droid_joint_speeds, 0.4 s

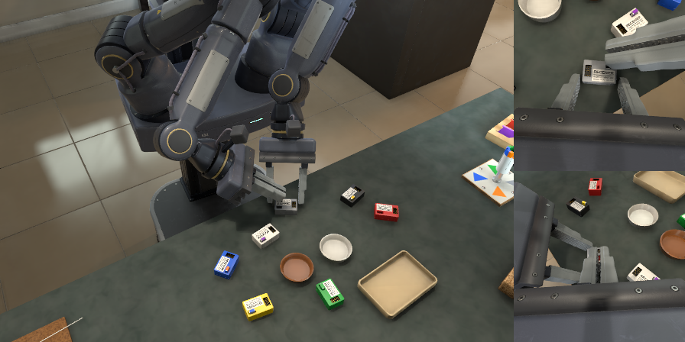R joints -55 75 -77 118 117 90 46, 480 -28 59, 38 73 -57, 89 -46 0, 3. L joints -12 43 15 123 53 -28 111, 462 -1 16, 54 -28 -79, -45 -89 0, 52. Torso joints 444. Camera 987 -296 696, -64 28 -71, 41 91 -1

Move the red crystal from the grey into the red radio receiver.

[-0.03, 0.01, -0.05, 0.01, -0.01, 0.03, 0.04, 1.00, -0.02, -0.05, -0.01, 0.03, 0.05, 0.02, -0.02, 0.46, 0.001]
